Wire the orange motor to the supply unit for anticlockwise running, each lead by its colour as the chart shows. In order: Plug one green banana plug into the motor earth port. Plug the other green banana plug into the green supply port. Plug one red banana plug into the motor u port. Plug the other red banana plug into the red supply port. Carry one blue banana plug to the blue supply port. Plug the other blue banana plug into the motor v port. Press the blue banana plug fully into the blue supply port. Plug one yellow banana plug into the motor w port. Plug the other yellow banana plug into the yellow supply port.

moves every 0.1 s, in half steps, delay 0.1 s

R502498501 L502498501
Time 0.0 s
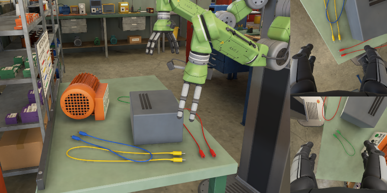C522 R519569572497599488414491450126t518426647i518574647m482574647r482426647e593536584 L533587451487599509525495597126t518574647i518426647m482426647r482574647e606552478

B500496500
B499487500
B499475500
B498463500
B498453500
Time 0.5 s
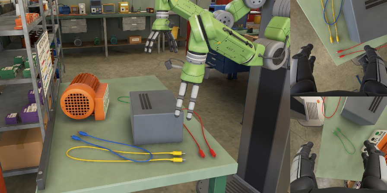C522 R517568577497599488414491450126t518426647i518574647m482574647r482426647e590536589 L531587456487599510525494597126t518574647i518426647m482426647r482574647e604551483

B497448499
B497446499
B498448500
B498452501
B498461500
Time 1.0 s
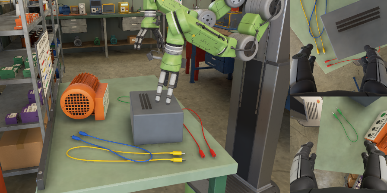C522 R503570606497599487414491450126t518426647i518574647m482574647r482426647e579536614 L517586484488599508525495597126t518574647i518426647m482426647r482574647e592552508

B498471499
B499483499
hold
hold
hold
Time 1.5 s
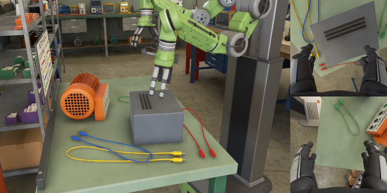C522 R500569615497599487414491451126t518426647i518574647m482574647r482426647e573536626 L513586494487599509525495597126t518574647i518426647m482426647r482574647e586551520

hold
hold
hold
hold
hold
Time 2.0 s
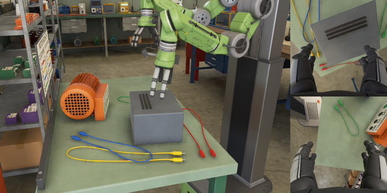C522 R500569615497599487414491451126t518426647i518574647m482574647r482426647e573536626 L513586494487599509525495597126t518574647i518426647m482426647r482574647e586551520

hold
R502500494
R501500496500496500500t500504500i500496500m500496500r500504500 L501500498500504500500t500495500i500505500m500505500r500495500
R496504494502488501500t500510500i500490500m500490500r500510500 L501500503497510501500t500490500i500510500m500510500r500490500
R490510488501476503500t500512500i500488500m500488500r500512500e494498498 L501500504496522505500t500488500i500512500m500512500r500488500
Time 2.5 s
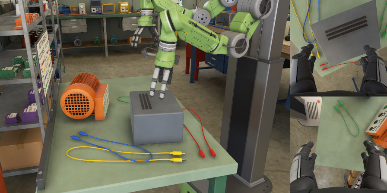C522 R500569615497599488415491448126t518428647i518571647m482571647r482429647e573536626 L513586493487599509527495596126t518571647i518429647m482429647r482571647e586551520

R484520479502458505500t500510500i500489500m500489500r500511500e492498499 L499500508494542506500t500490500i500511500m500511500r500489500e505502504
R479526469504442508500t500507500i500489500m500489500r500511500 L500500511490558509500t500493500i500511500m500511500r500489500e507508509
R478530462505430508500t500506500i500489500m500489500r500511500 L504502512488568510500t500495500i500511500m500511500r500489500
R478530460505422508500t500505500i500489500m500489500r500511500 L504500512488574510500t500495500i500511500m500511500r500489500
R487530461504420508500t500506500i500489500m500489500r500511500 L502498513485576512500t500494500i500511500m500511500r500489500
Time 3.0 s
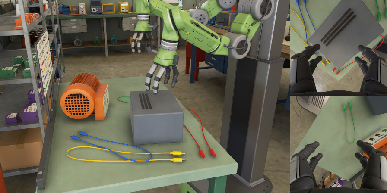C522 R495575608498599490451490414094t518443647i518553647m482553647r482447647e569536625 L514586497483598507569507572095t518557647i518447647m482447647r482553647e588553522

R497532463504420508500t500507500i500489500m500489500r500511500 L501498515483576511500t500493500i500511500m500511500r500489500
R507534464504422508500t500508500i500489500m500489500r500511500 L503498516483578511500t500492500i500511500m500511500r500489500
R511532464504422508500t500509500i500489500m500489500r500511500 L503498516481578510500t500491500i500512500m500512500r500488500
R513532464504420508500t500509500i500488500m500488500r500512500 L503500516481576510500t500491500i500512500m500512500r500488500
R512532466504420508500t500509500i500488500m500488500r500512500 L503500514482576508500t500491500i500512500m500512500r500488500
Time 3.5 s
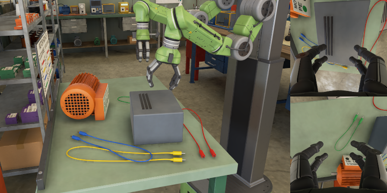C522 R496585597498600492532493405064t518456647i518536647m482536647r482464647e569538623 L514585502477597504597523499064t518544647i518464647m482464647r482535647e593556526

R512534466504420508500t500509500i500487500m500487500r500513500 L503500516480576508500t500491500i500512500m500512500r500488500
R513534464504420508500t500512500i500488500m500488500r500512500 L501498515478576509500t500489500i500512500m500512500r500488500
R513534464504420508500t500512499i500494499m500494499r500506499 L501498515478576509500t500488500i500506500m500506500r500494500
R512532466504420508500t500513499i500495499m500495499r500505499 L503500516478576507500t500487500i500505500m500505500r500495500
R515532469504422508500t500504499i500496499m500496499r500504499 L503500514478576509500i500502500m500502500r500498500
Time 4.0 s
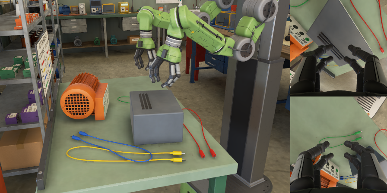C522 R499593589497600494585499447035t518471647i518522647m482522647r482478647e571540623 L514584506473596503574522437036t518530647i518478647m482478647r482522647e596557528

R523532472504422508500t500511497i500479493m500479493r500521493 L502498513476576508500t500493498i500514496m500514496r500486496
R530532475504420508500t500502500i500499500m500499500r500501500 L502498513474574508500t500498500i500501500m500501500r500499500
R534532478504420506500t500503501e522496510 L503500516474574508500t500494499i500506498m500506498r500494498e507502509
R533534480505422504500t500500502 L503498516474574508500t500498500i500495501m500495501r500505501e513506511
R531534479506420502500 L503500514473574505500t500499500i500496501m500496501r500504501
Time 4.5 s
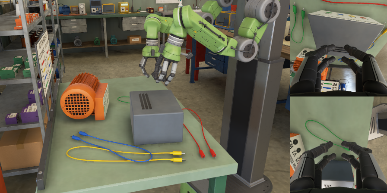C522 R506602583495600495598506519023t518478646i518517646m482517646r482483646e575540624 L515583511468595501513505401019t518520646i518484646m482484646r482516646e600559531

R527534478506420500500 L502500513472574507500
R522532476506420500500t500501500 L501500515470574506500
R518532475507420498500 L501500515470572506500
R515538476505424498500 L502498513471572504500
R513552477505432498500 L502498513469572504500
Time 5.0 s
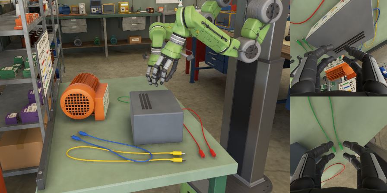C522 R513611578498600498558502582024t518480647i518520646m482520646r482480646e575541624 L515583515463593499447478418024t518520646i518480647m482480647r482520647e604560533

R509556480503446497500 L502500513466572505500
R504544489501472498500 L501500515466572505500
R501528496 L501498515466572505500
L502500513467572503500
L503500516465570502500
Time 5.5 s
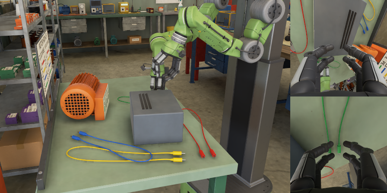C522 R515622575500600500530500596023t518480647i518520646m482520646r482480646e573543622 L515582520458591497410458487024t518520646i518480647m482480647r482520647e609561536

R501500498500500500500 L503498516464570504500
L502498513463570503500
L502500513463570503500
R498502499 L502500513463568502500
L502500513466560500500
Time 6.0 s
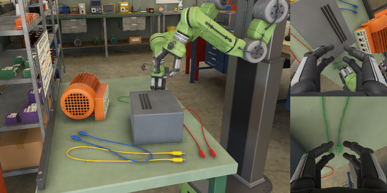C522 R515622575500600500530500596023t518480647i518520646m482520646r482480646e573543622 L516581525453588495423462552024t518520646i518480647m482480647r482520647e612561537

L499500508471548502500
L501502504480534501500
L499500502489520500500
hold
hold
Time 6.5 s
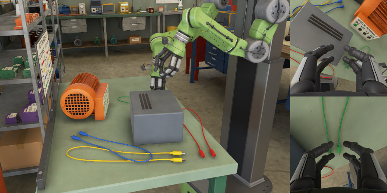C522 R515622575500600500530500596023t518480647i518520646m482520646r482480646e573543622 L516581527451587494446475581024t518520646i518480647m482480647r482520647e615561538

hold
hold
L499502496
R499502496
L499504496
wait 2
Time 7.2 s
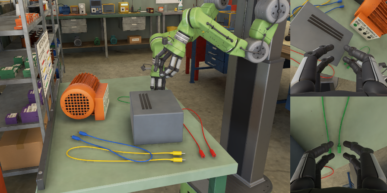C522 R515622575500600500530500596023t518480647i518520646m482520646r482480646e572543622 L516581527451587494446475580024t518520646i518480647m482480647r482520647e615562538

hold
R501510498 L499500497
R503520497
R503534497
R505546498
R505548498
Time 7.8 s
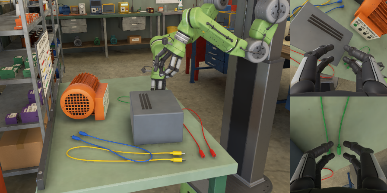C522 R515628575500600500530500596023t518480647i518520646m482520646r482480646e572546621 L516581527451587494446475580024t518520646i518480647m482480647r482520647e615561538

R501540496
R501530498
R499522497
hold
R502516501t500504501i500497501m500497501r500503501
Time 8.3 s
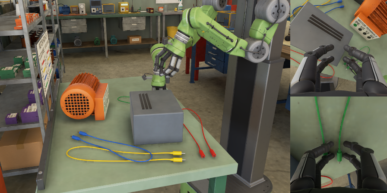C522 R516635574500600500530500595023t518481646i518520646m482520646r482481646e571547620 L516581527451587494446475580024t518520646i518480647m482480647r482520647e615561538

hold
Ri500496501r500504501
Rt500506499i500495500m500496500r500505500
Rt500506499i500495500m500495500r500505500
R503518503t500506500i500495500r500505500
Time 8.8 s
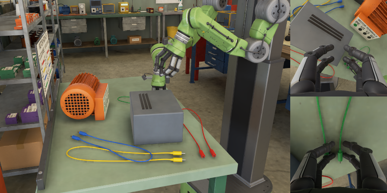C522 R515635574499600499530501596017t518485647i518518647m482518646r482484647e571547620 L516581527451587494446475580024t518520646i518480647m482480647r482520647e615561538

Rt500504500i500495500m500496500r500505500
Rt500504500m500496500r500504500
Rt500505500i500496500m500501500r500499500
Ri500496500r500499500
Rt500504500i500496500
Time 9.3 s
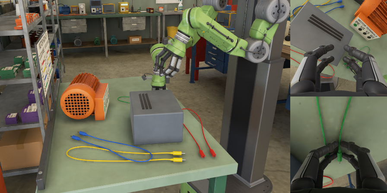C522 R515635574500600499530501596002t518494646i518511646m482516646r482488646e571547620 L516581527451587494446475580024t518520646i518480647m482480647r482520647e615561538

Rt500504500i500496500
Rt500505500
Ri500495500m500501500
Rt500505500m500501501
hold
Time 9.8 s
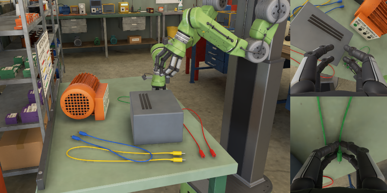C522 R515634574499600499530501596000t518496647i518511647m482517646r482488646e571547620 L516581527451587494446475580024t518520646i518480647m482480647r482520647e615561538

Rt500503499i500497499m500499500r500501500
Rt500507497i500491497m500493498r500507498
Rt500510495i500486494m500488496r500512496
Rt500511494i500484493m500487495r500512495
Rt500511495
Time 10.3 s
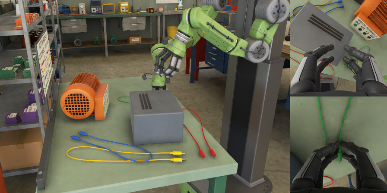C522 R515634574499600499530501596000t518497647i518511647m482516646r482490646e571547620 L516581527451587494446475580024t518520646i518480647m482480647r482520647e615561538

Ri500485494
Rm500489496
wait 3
Re505518504 Le500498500
Re508532507 Le500496500
hold
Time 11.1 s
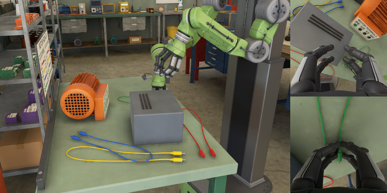C522 R515635574499600500530501595000t518498647i518510646m482515646r482490646e572550621 L516581527451587494446475580024t518520646i518480647m482480647r482520647e615561538

hold
hold
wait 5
R505498504
R505478504 L498504499
R498448499500504500500 L498508506497506497500
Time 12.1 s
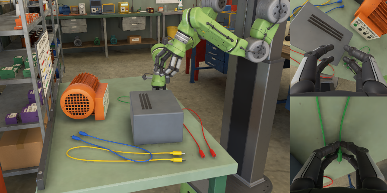C522 R516634575500600500530500596000t518497647i518510647m482515646r482490646e573551622 L516581527451587494446475580024t518520646i518480647m482480647r482520647e615561538

R495430502499512502500 L498516516495512492500
R482426515497532508500 L496532535491524484500
R464432529496554511500 L492548550487536478500
R448450543493568514500 L489560564485544471500
R437466551490576516500 L488568574486550469500
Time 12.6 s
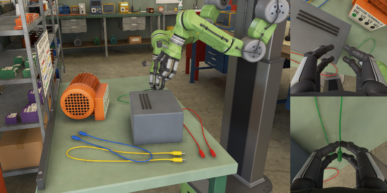C522 R510616579492600498557506582000t518497647i518510647m482515646r482490646e577548626 L515589536462592495462489592024t518520646i518480647m482480647r482520647e608560540

R433474554486578516500 L486570578488554468500
R435474555484576515500 L488570579491556467500
R438474554482576515500 L488568579495556468500
R437472551479576516500 L490568573498554471500
R442476549478570513500 L492568557502542477500
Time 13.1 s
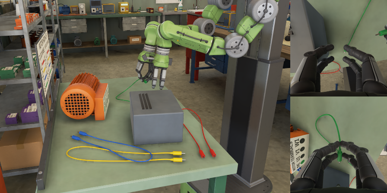C522 R492608594475597493594526522000t518497647i518510647m482515646r482490646e579549627 L512609558491600498512503599024t518520646i518480647m482480647r482520647e592555546

R449478541479560511500 L495566537504528484500
R464486529485542507500 L498552516502514494500
R477490515490526505500 L499534504502504501500
R492496505497512503500 L501518498
hold
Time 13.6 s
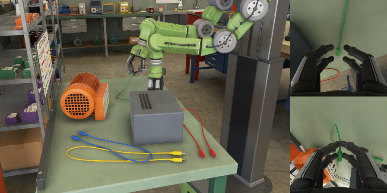C522 R481603603465593491592532477000t518497647i518510647m482515646r482490646e578550626 L511622566500600500530500595024t518520646i518480647m482480647r482520647e586553548

R501500498
hold
Re494548498 L499500497e497496501
R501502498500500500500 L499502497
L501508496500504500500
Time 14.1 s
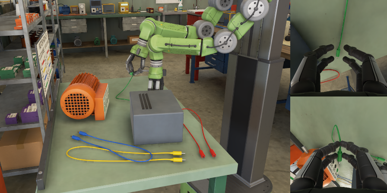C522 R481603603464593491592533477000t518497647i518510647m482515646r482490646e577556626 L511622566500600500530500595024t518520646i518480647m482480647r482520647e586553548

L501514496500508500500
L505528498501512498500
L505540498500514500500
L505544498502512501500
L503542499502506501500
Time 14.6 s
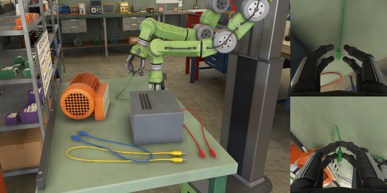C522 R481603603465593491592533477000t518497647i518510647m482515646r482490646e577556626 L512629565500600500539500592024t518520646i518480647m482480647r482520647e586553548

L499532497
L501524498t500498500i500503500m500503500r500497500
Lt500496500i500505500m500505500r500495500
L503510497t500496500
Lt500496500i500505500m500505500r500495500
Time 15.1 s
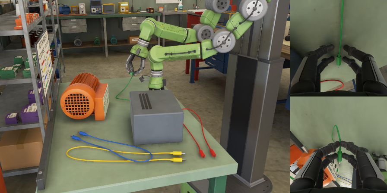C522 R481603603465593491592533477000t518497647i518510647m482515646r482490646e577556626 L512634566500600500540500592019t518517646i518483647m482483646r482518646e585553548

Lt500496500i500505500m500505500r500495500
Lt500496500i500505500
L505510498t500496500i500504500m500504500r500496500
Lt500496500i500505500m500499500r500501500
Lt500496500i500505500r500501500
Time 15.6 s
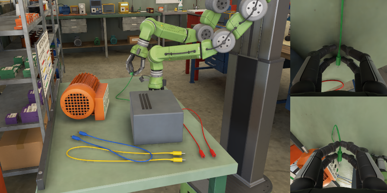C522 R481603603465593491592533477000t518497647i518510647m482515646r482490646e577556626 L512634566500600500540500592006t518512646i518489646m482486646r482514646e585553548

Lt500496500
Lt500496500i500504500
Lt500495500i500505500
Lt500495500
Lt500496499i500506499
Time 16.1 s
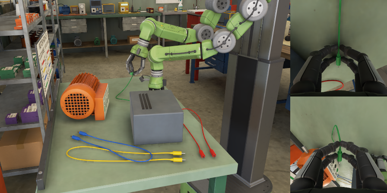C522 R481603603465593491592533477000t518497647i518510647m482515646r482490646e577556626 L512634566499600501540500592001t518509647i518491647m482485646r482514646e585553548

Lt500495498i500507498m500505499r500495499
Lt500492496i500512495m500510497r500490497
L504510495t500489495i500515493m500513495r500487495
L504496495
L504480495499498497500
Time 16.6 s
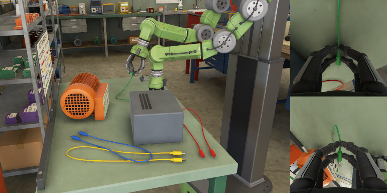C522 R481603603465593491592533477000t518497647i518510647m482515646r482490646e577556626 L512634566499600501540500592000t519508647i518492647m482488646r482512646e586553548

L501452498500486500500
L503432499499472502500
L501412498498456506500
R501500496 L501400498498442506500
R504496489496506499500 L500394494499434508500
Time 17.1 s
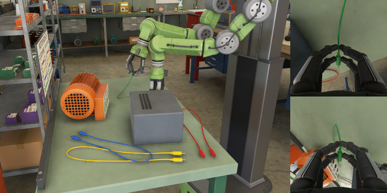C522 R481603603465593491592533477000t518497647i518510647m482515646r482490646e577556626 L512620565497600499521501598000t519508647i518492647m482488646r482512646e589554548

R513492477493514495500 L500396487500432511500
R526486458488524493500 L501408473505430517500
R540480442483532489500 L501424458510430525500
R553474430480540486500 L502448443514436533500
R560470422478546485500 L503470433517442534500
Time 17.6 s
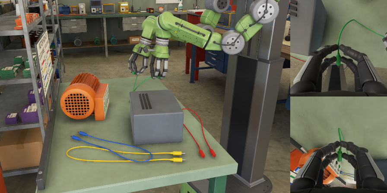C522 R488599594469594488586523456000t518497647i518510647m482515646r482490646e579556627 L512593559480598498454492589000t519508647i518492647m482488646r482512646e599556544

R562472418478546485500 L504482425521444535500
R560472418478546484500 L504484414524440534500
R562472418479544482500 L506482407526436527500
R565474421479542482500 L510480402527430518500
R570474425481542482500 L514480399528428510500
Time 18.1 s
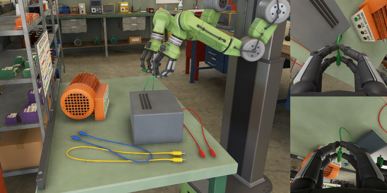C522 R504592574475595482564503423000t518497647i518510647m482515646r482490646e580555627 L513587539454589499424462552000t519508647i518492647m482488646r482512646e613560539

R575476429482542481500 L518480398526426503500
R577476430483542481500 L524478398526424499500
R578474431483542481500 L530478400526424499500
R578474431484540479500 L536478402527424497500
R578474433484540479500 L538478407525426496500
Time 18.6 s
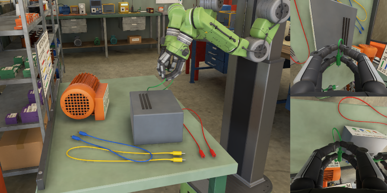C522 R525585556481595476527482406000t518497647i518510647m482515646r482490646e579556627 L519581512454588489414453481000t519508647i518492647m482488646r482512646e615560537

R580474433485542477500 L542478409525424496500
R581476436485542477500 L545478412524424498500
R579474440487542478500 L541480421520432499500
R584474445487540476500 L537484433515440499500
R578476467489538477500 L526490452511458498500
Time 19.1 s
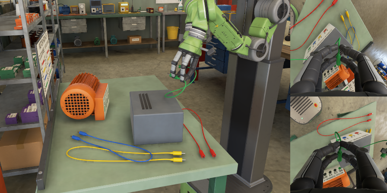C522 R550577538489594469480467408000t518497647i518510647m482515646r482490646e576556619 L533574487466592481453466418000t519508647i518492647m482488646r482512646e610558530

R569480491490532479500 L515494469507474498500
R549488507495522485500 L505496485503488499500
R528494512496512492500 L501500496
R511498506
R503500499501500498500 L499504497500500500500
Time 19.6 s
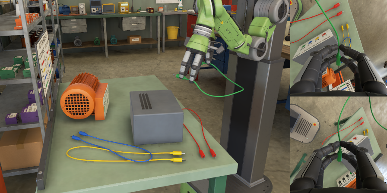C522 R564573537494593465457465417000t518497647i518510647m482515646r482490646e578557622 L536572482470593480468470410000t519508647i518492647m482488646r482512646e609557529

hold
hold
hold
hold
hold
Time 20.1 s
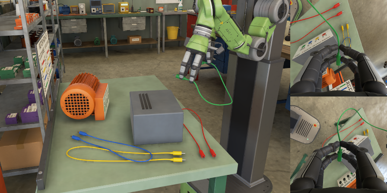C522 R564572537494593465457466416000t518497647i518510647m482515646r482490646e578557622 L536573482469593480468470410000t519508647i518492647m482488646r482512646e609557529

hold
hold
hold
R499502497
hold
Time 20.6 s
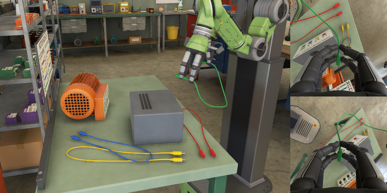C522 R564572537494593465457466416000t518497647i518510647m482515646r482490646e578557622 L536573482470593480468470410000t519508647i518492647m482488646r482512646e609557529

hold
hold
hold
hold
hold
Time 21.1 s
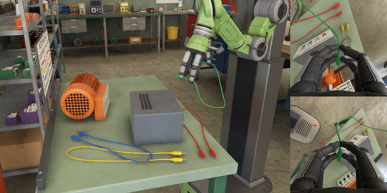C522 R564573537494593465457466416000t518497647i518510647m482515646r482490646e578557622 L536573482469593480468470410000t519508647i518492647m482488646r482512646e609557529

hold
hold
hold
B500496504
B501487513
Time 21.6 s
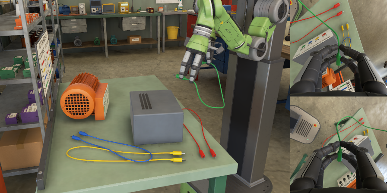C522 R564573537494593465457466416000t518497647i518510647m482515646r482490646e578557622 L536573482469593480468470410000t519508647i518492647m482488646r482512646e609557529

B503475524
B504465534
B506456543
B507449550
B508443555
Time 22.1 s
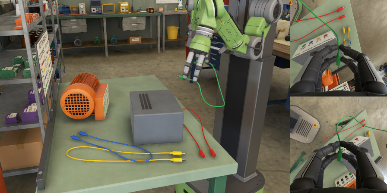C522 R560573544499594465467466412000t518497647i518510647m482515646r482490646e561557633 L540573486472593477479470407000t519508647i518492647m482488646r482512646e605557544

B508440558
B508440560
B508441559
B508444556
B508449551
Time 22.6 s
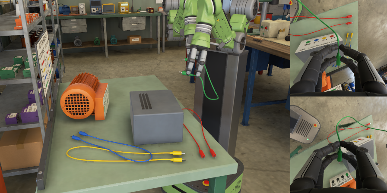C522 R552573558507594465487466407000t518497647i518510647m482515646r482490646e533557644 L544573497478593471500470405000t519508647i518492647m482488646r482512646e596557568

B506456544
B504464536
B503473526
B502484516
hold
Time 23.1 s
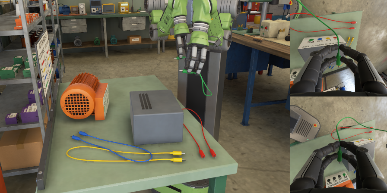C522 R544573565511593466500466406000t518497647i518510647m482515646r482490646e518557647 L545573503482593468512470405000t519508647i518492647m482488646r482512646e589557579

hold
hold
hold
hold
hold
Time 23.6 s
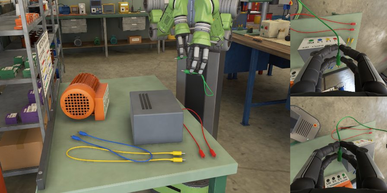C522 R545573565511594467501466406000t518497647i518510647m482515646r482490646e517557647 L547573503482593468514470405000t519508647i518492647m482488646r482512646e588557579

hold
hold
hold
hold
hold
